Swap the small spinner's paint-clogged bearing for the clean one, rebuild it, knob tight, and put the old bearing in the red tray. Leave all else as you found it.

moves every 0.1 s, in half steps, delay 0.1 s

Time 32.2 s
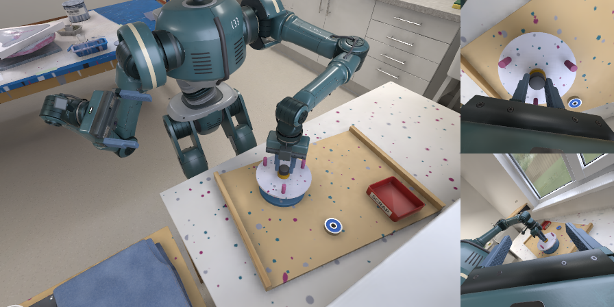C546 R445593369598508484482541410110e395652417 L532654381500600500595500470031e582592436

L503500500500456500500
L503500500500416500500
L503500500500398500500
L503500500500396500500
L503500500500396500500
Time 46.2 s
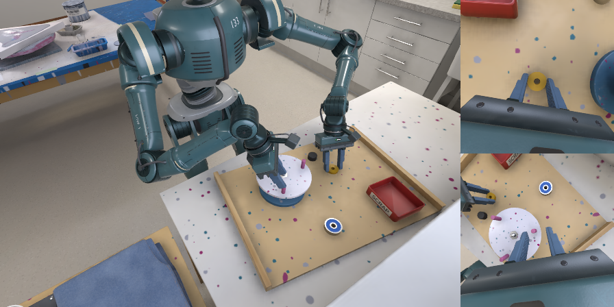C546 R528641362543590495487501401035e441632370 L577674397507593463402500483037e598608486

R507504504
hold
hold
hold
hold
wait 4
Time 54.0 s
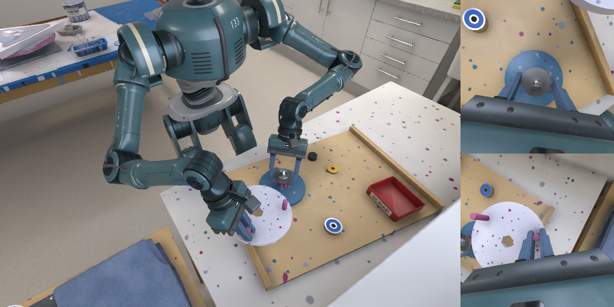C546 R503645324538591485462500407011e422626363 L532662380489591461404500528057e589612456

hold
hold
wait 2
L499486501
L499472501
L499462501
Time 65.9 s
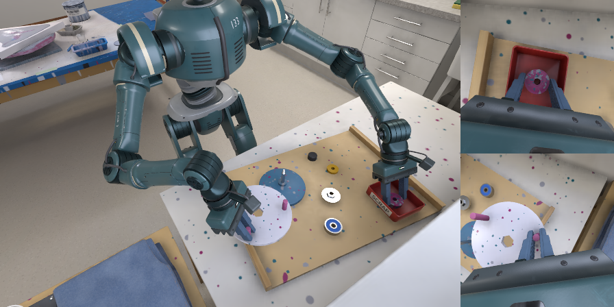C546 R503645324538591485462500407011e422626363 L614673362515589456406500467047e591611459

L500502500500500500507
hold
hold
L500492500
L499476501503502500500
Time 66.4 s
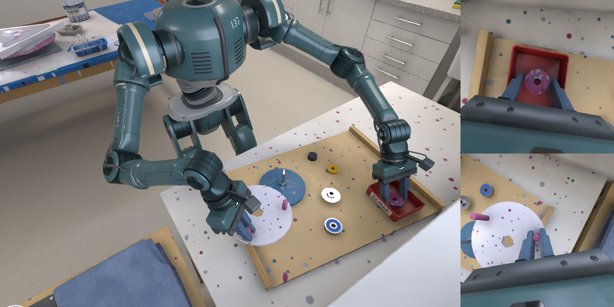C546 R503645324538591485463500407011e422626363 L614673362515589456406500467054e591611459

L490458499503504500500
L467444488501510501500
L444446477500516500514
L426470467500520500500
L413492463500520500500
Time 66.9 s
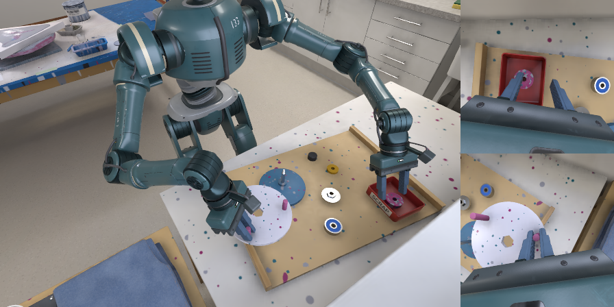C546 R503645324538591485462500407011e422626363 L605661359511589456403500476060e592607458

L409500462500520500500
L409500462500522500500
L409502462500522500500
L410502463500520500500
L412502462500520500500
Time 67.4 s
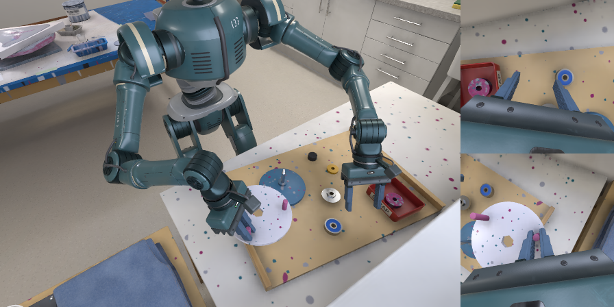C546 R503645324538591485462500407011e422626363 L580661348502589455400501496068e587608449

L419502466499520501500
L434500473499516501500
L454500481500510500500
L479500490
hold
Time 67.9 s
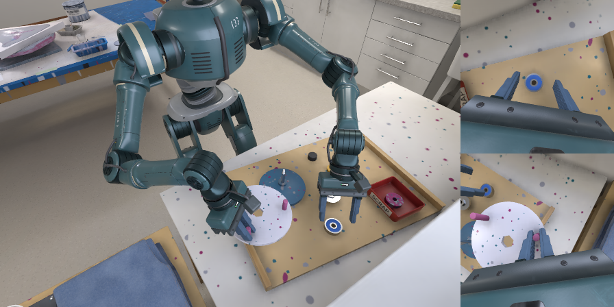C546 R504645324538591485463500407011e422626363 L563661341496589455400500510068e579609439

hold
hold
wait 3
L503516506
L506534511
L506544511
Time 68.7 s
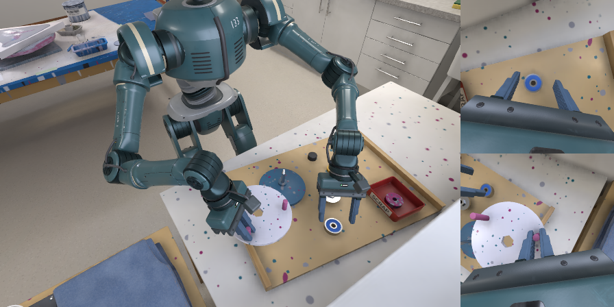C546 R503645324538591485463500407011e422626363 L562663341496589455400500510068e579609439

L504546507
L501538501
L500526500
L500512500
hold
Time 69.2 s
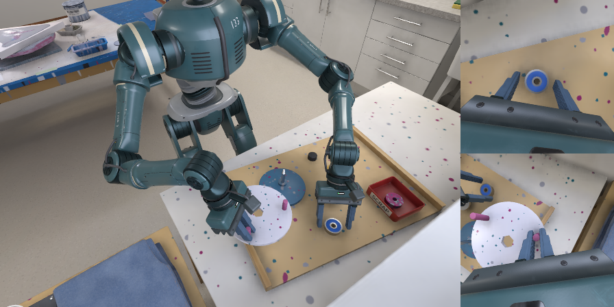C546 R503645324538591485462500407011e422626363 L563673343496589455400500510068e577614441

hold
L499500501500500500468
hold
L500500500
hold
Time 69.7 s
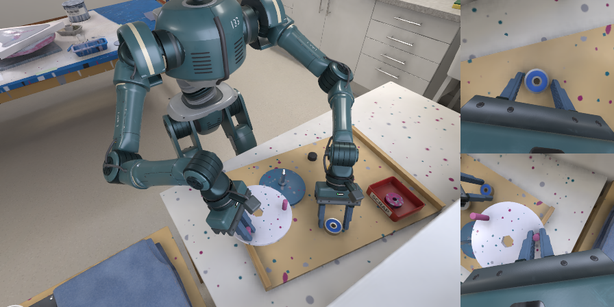C546 R503645324538591485463500407011e422626363 L563674343496589455400500510053e577614441

hold
L500498500
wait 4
L500498500
hold
L500498500
hold
hold
L500472500
L496442504500502500500
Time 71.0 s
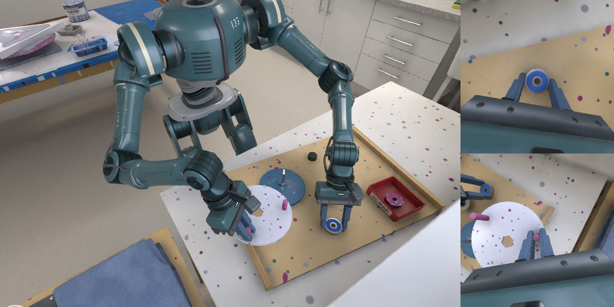C546 R503645324538591485463500407011e422626363 L563674343496589455400500510047e577614441

L483422520500506500500
L468420542501508501500
L453438560501508501500
L439460575500510500500
L432474582500512500500
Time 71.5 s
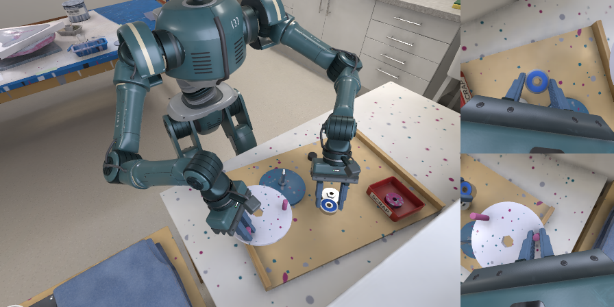C546 R504645324538591485463500407011e422626363 L557655351493589455401500515047e585608446

L429480585501512501500
L429482585501510501500
L432482582501510501500
L442484569501510501500
L456488552500506500500e506496508
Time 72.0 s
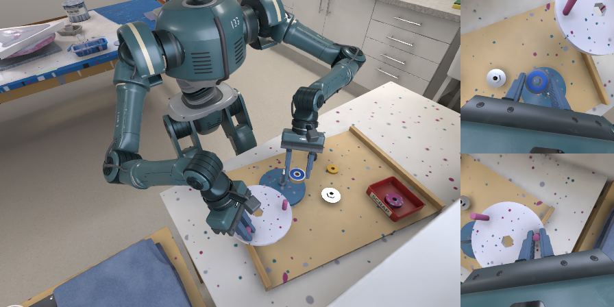C546 R503645324538591485463500407011e422626363 L538649373489589456403500525047e590608455

L478496529
L493498510500502500500
L499500501
hold
hold
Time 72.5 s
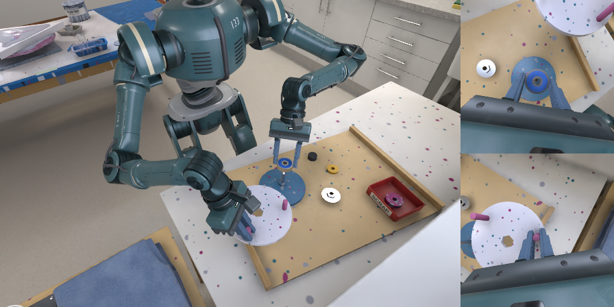C546 R504645324538591485462500407011e422626363 L532648380488589456404500528047e591608457

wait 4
L499502501
hold
hold
hold
L499510499
L499522499
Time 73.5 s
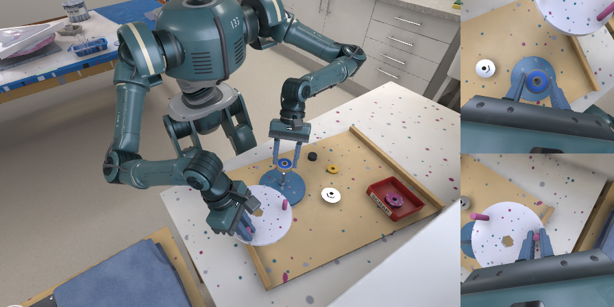C546 R503645324538591485463500407011e422626363 L532648380488589457404500528047e591608457

L500526500
L500526500
L500532500
L500538500
L500544503
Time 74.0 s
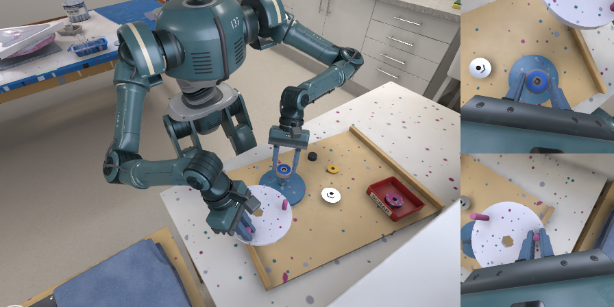C546 R503645324538591485463500407011e422626363 L532655380488589456404500528047e590611458

L499542501
L499536501
L499526501
L499512501
hold
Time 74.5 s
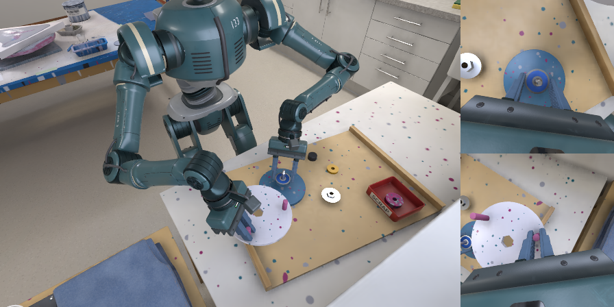C546 R504645324538591485463500407011e422626363 L532666380488589456404501528046e589616460

hold
hold
hold
L499502501501500501515
hold
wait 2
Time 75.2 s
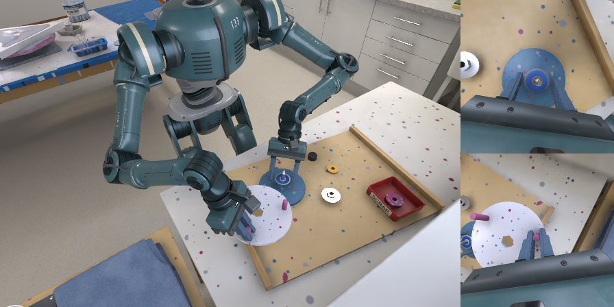C546 R503645324538591485462500407011e422626363 L532666380487589457404500528061e588616460

L501486499
L501462499500498500500
L508436497501496499500
L520418494501494499500
L544428487501490499513e518456498
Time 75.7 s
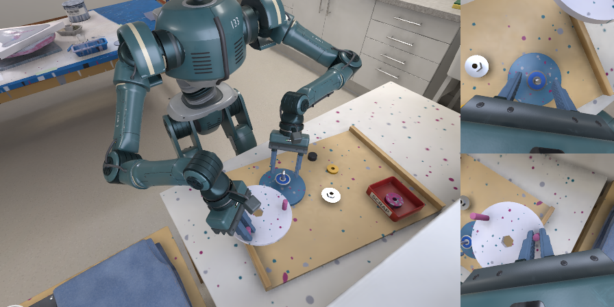C546 R503645324538591485463500407011e422626363 L533656379489590457403500526061e590613458

L572464478503482500500
L591498472503480500500
L594522469503482500500
L593534470503482500500
L591538472503482500500
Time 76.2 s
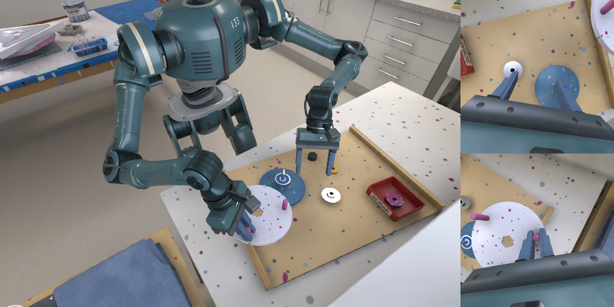C546 R503645324538591485463500407011e422626363 L554652373495591458401499510074e593607461

L575538478501486499500
L545540488501490499500
L518532495501494499500
hold
L500502500
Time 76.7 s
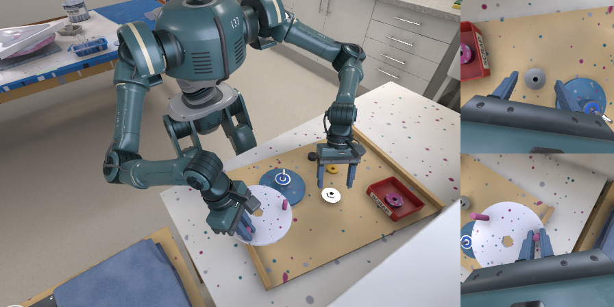C546 R503645324538591485462500407011e422626363 L568661369500591460400500500074e593609462

hold
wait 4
L500516500
L500536500
L499546501
L500546500
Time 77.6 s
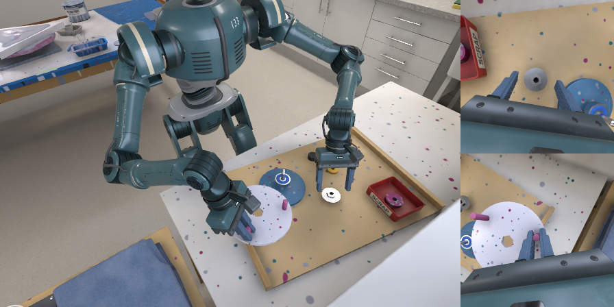C546 R503645324538591485463500407011e422626363 L568667369500591460400500500074e592611462

L500538500
L500524500
L499512501
hold
L500500500
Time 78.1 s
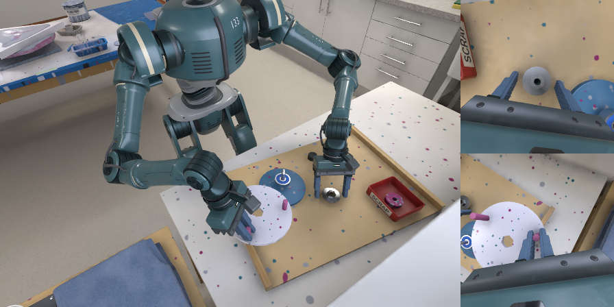C546 R503645324538591485463500407011e422626363 L568674369500591459400500500074e590614462

L500500500500500500470
hold
hold
hold
hold
hold
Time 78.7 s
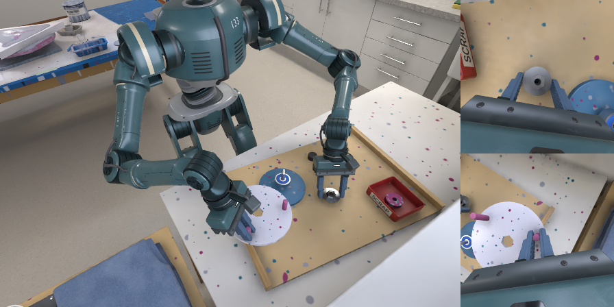C546 R503645324538591485463500407011e422626363 L568674369500591460400500500055e590614462

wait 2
L500474500
L497446500500502500500
L485422504500506500500
L468412510500508500500e516462498
L447422518500512500500
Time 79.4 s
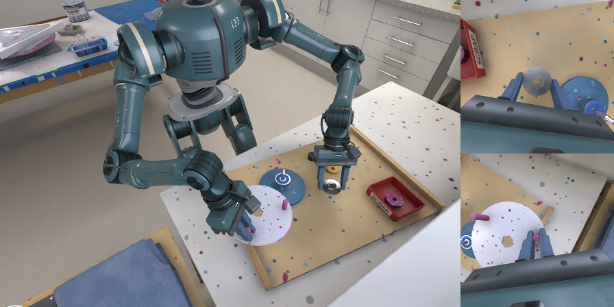C546 R504645324538591485463500407011e422626363 L567664369499591459400500502055e592611462

L427440524500518500500
L413454527500520500500
L404464530500518500500
L403470531501518501500
L411478528501518501500
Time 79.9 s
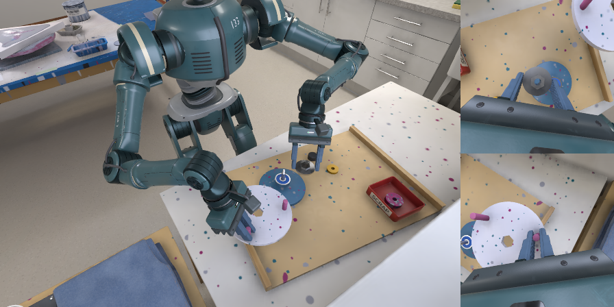C546 R503645324538591485462500407011e422626363 L543647377493591460402501519055e593605459

L438502521500514500500
L468524510500508500500
L489520503
L497506500499502501500
hold
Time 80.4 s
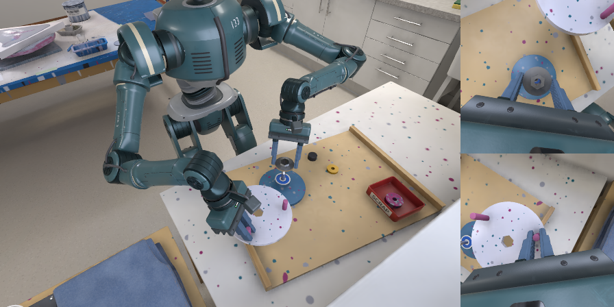C546 R504645324538591485463500407011e422626363 L532648380489591461404500528055e590607454

L501500501
hold
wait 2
L501512499
L501526499
L501530499
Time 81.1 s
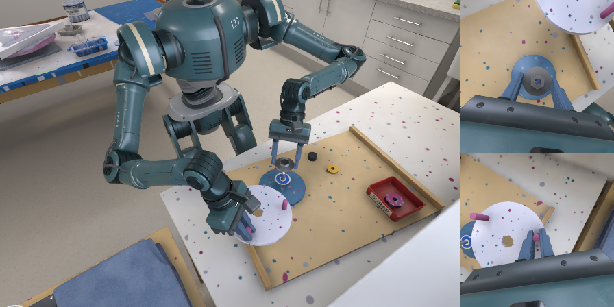C546 R503645324538591485463500407011e422626363 L532649380489591460404500528055e590608455

L500528500
L499534501
L500542500
L500538500
L500528500
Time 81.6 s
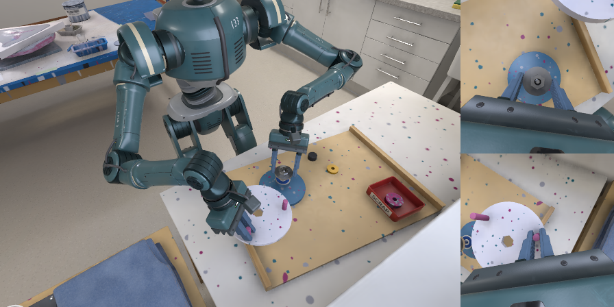C546 R503645324538591485463500407011e422626363 L532659380489591461404500528055e589613457

L500514503
hold
L500502500
hold
hold
L500500500
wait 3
L500500500500500500513
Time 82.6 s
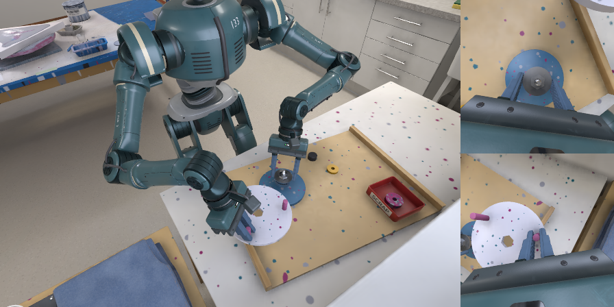C546 R503645324538591485463500407011e422626363 L532663380488591460404500528055e589614457

hold
hold
hold
hold
hold
L501476501500498500484
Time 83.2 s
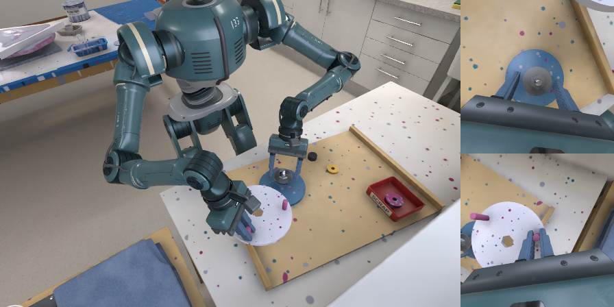C546 R503645324538591485463500407011e422626363 L532663380488591460404500528068e589614457

L507450501501494499500
L530440509501488499500
R503498506 L554446519503482500500
R516498527500496500500 L578476528503476500500
R532500548500492500500 L592510534503474500500
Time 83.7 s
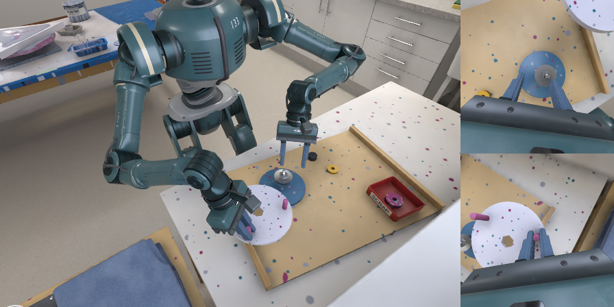C546 R504645325538591485463500407011e422626363 L541650383493592460401500517052e592609460

R542500563503490500500 L595530537503474500500
R546498573503488500500 L595534534501474501500
R549498576500488500500 L595532534501474499500
R549498576500488500500 L592532534501476499500
R549498576501486499500e543514513 L577526530503480500500
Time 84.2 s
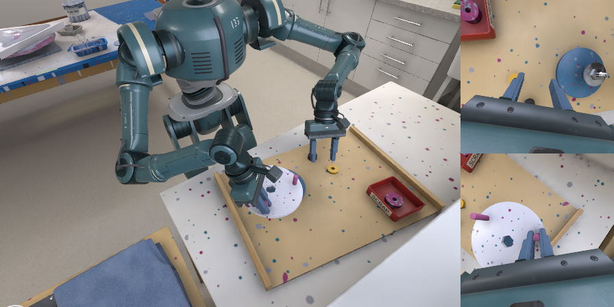C546 R516645343539591488473500404011e428628365 L567658393503592462400500492052e598607479

R548498574501486499500e544514515 L558520523503484500500
R548500574503488500500e545510513 L531510511500490500500
R545502569503488500500e543508513
R532514548
R515528525501496499500 L500500500
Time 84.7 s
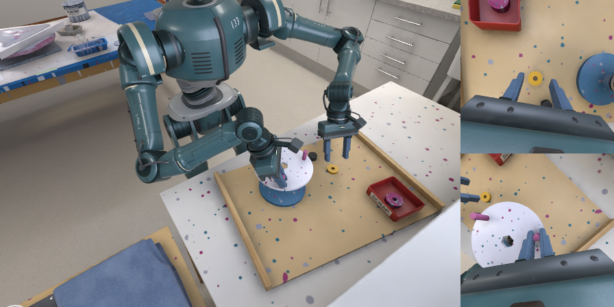C546 R528645361541591493483500401011e440631369 L577662397506593463402500482052e599606487

R504534510
R501532501
R500530500
R499528499500500500500
R499516499
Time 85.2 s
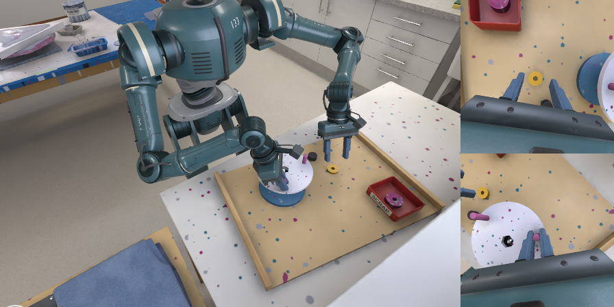C546 R530654365541591494485501401011e439635372 L577662397506593463402500482052e599606487

hold
hold
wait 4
R500504497507500498500
R497510494513500498500
R497512494510500498500
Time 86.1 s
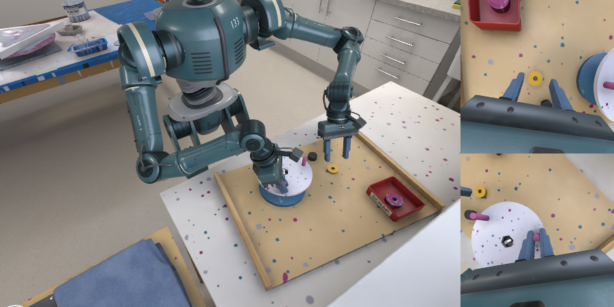C546 R530656364541591496485502401011e438636372 L577662397506593463402500482052e599606487

R499510499506500500500
R503504503
R503502506
R504500504
R503500503
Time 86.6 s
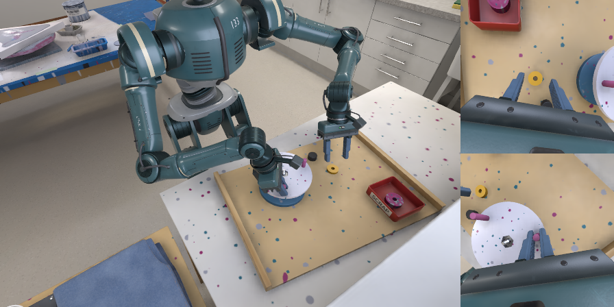C546 R530658364541591500485507401011e438636373 L577662397506593463402500482052e599606487

R500500503
R499500504
R496500504
R496498504
R497498503499500499500
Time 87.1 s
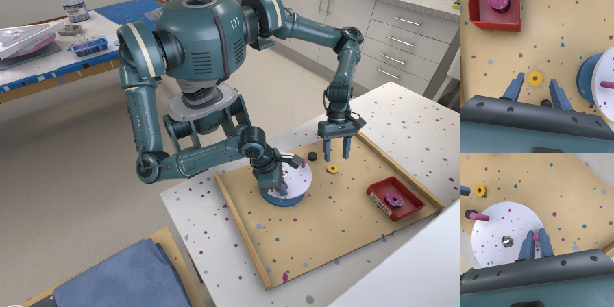C546 R530658365541591500485506401011e438636373 L577662397506593463402500482052e599606487

R500498503497500500500
R501498501496500501500
R501498501496498501500
R500500500496498501500
R500502500497500500500
